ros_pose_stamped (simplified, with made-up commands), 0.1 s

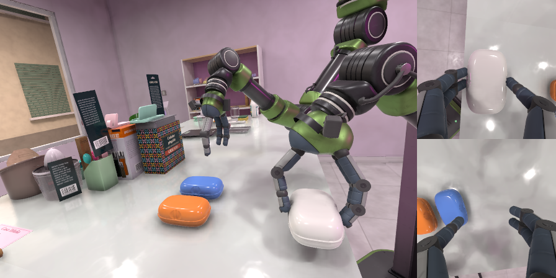R 683 -246 105, 6 -7 -100, -79 -62 0, 80, tips 0 -49 145, 12 48 147, -12 48 147. L 677 81 67, 37 22 -90, 67 -73 10, 65, tips 0 42 145, 12 -39 147, -12 -40 147. Camera 923 284 264, -37 -90 -23, -90 41 -12
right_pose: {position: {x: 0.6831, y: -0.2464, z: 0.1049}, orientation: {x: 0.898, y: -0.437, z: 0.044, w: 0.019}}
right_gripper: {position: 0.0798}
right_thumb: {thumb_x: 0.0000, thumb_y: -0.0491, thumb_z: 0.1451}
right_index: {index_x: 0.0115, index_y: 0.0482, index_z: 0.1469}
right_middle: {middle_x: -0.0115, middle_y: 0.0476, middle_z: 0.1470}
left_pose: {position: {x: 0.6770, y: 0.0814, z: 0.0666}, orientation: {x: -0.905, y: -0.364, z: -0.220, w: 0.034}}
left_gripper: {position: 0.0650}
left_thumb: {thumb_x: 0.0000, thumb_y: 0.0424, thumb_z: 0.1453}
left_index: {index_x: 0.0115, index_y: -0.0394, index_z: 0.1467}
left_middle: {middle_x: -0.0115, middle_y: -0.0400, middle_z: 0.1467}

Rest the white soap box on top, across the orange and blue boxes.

right_pose: {position: {x: 0.6357, y: -0.2849, z: 0.1108}, orientation: {x: 0.884, y: -0.466, z: 0.038, w: 0.020}}
right_gripper: {position: 0.0804}
right_thumb: {thumb_x: 0.0000, thumb_y: -0.0497, thumb_z: 0.1451}
right_index: {index_x: 0.0115, index_y: 0.0485, index_z: 0.1469}
right_middle: {middle_x: -0.0115, middle_y: 0.0480, middle_z: 0.1470}
left_pose: {position: {x: 0.6982, y: 0.0396, z: 0.1010}, orientation: {x: -0.904, y: -0.364, z: -0.219, w: 0.035}}
left_gripper: {position: 0.0501}
left_thumb: {thumb_x: 0.0000, thumb_y: 0.0311, thumb_z: 0.1444}
left_index: {index_x: 0.0115, index_y: -0.0296, index_z: 0.1457}
left_middle: {middle_x: -0.0115, middle_y: -0.0302, middle_z: 0.1457}
